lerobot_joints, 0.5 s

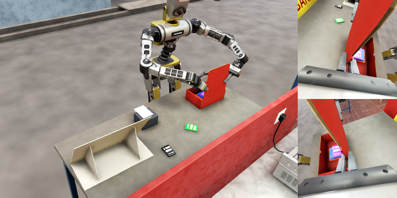R joints 69 38 -78 82 116 -54 -60, 512 -50 172, 3 76 -65, 100 -4 0, 7. L joints 61 47 -66 81 116 -65 -68, 509 138 172, 3 -77 -64, -100 -4 0, 8. Torso joints 463. Base. Camera 1462 -1205 1117, -66 47 -59, 56 83 3
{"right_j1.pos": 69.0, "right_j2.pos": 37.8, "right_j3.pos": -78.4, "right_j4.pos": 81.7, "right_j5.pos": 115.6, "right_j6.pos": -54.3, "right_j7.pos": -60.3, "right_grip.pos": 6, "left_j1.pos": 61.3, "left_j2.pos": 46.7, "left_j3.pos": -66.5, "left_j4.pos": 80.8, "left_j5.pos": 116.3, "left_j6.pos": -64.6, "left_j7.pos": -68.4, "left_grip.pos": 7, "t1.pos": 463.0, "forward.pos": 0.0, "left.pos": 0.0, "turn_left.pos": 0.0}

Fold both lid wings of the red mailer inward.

{"right_j1.pos": 68.7, "right_j2.pos": 43.8, "right_j3.pos": -79.9, "right_j4.pos": 88.4, "right_j5.pos": 115.4, "right_j6.pos": -50.7, "right_j7.pos": -57.6, "right_grip.pos": 51, "left_j1.pos": 58.8, "left_j2.pos": 52.6, "left_j3.pos": -65.4, "left_j4.pos": 86.6, "left_j5.pos": 116.2, "left_j6.pos": -61.3, "left_j7.pos": -66.2, "left_grip.pos": 51, "t1.pos": 462.9, "forward.pos": 0.1, "left.pos": 0.0, "turn_left.pos": 0.0}
